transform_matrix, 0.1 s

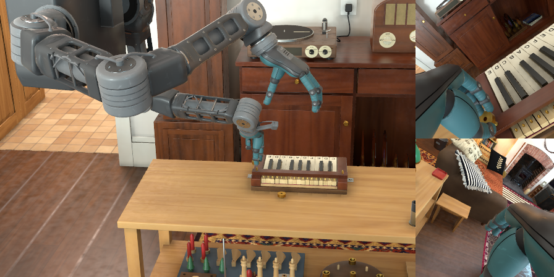R 587 -60 465, 0 0 -100, 100 0 0, 96, tips 15 -12 123, 21 106 124, 4 106 125, -13 107 122. L 366 386 94, 1 0 -100, 19 -98 0, 16, tips 15 -30 124, 24 -60 125, 6 -63 125, -10 -43 56. Base. Camera 947 -1532 1019, -33 86 -39, 94 35 -4
right matrix: 0.000 1.000 0.000 0.587 1.000 0.000 0.000 -0.060 0.000 0.000 -1.000 0.465; gripper: 0.096; thumb: 0.015 -0.012 0.123; index: 0.021 0.106 0.124; middle: 0.004 0.106 0.125; ring: -0.013 0.107 0.122
left matrix: 0.983 0.186 0.005 0.366 0.186 -0.983 0.000 0.386 0.005 0.001 -1.000 0.094; gripper: 0.016; thumb: 0.015 -0.030 0.124; index: 0.024 -0.060 0.125; middle: 0.006 -0.063 0.125; ring: -0.010 -0.043 0.056
base: 0.000 0.000 0.000

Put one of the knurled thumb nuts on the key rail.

left matrix: 0.982 0.187 0.006 0.367 0.187 -0.982 -0.001 0.388 0.006 0.002 -1.000 0.087; gripper: 0.002; thumb: 0.015 -0.044 0.120; index: 0.023 -0.055 0.123; middle: 0.006 -0.055 0.122
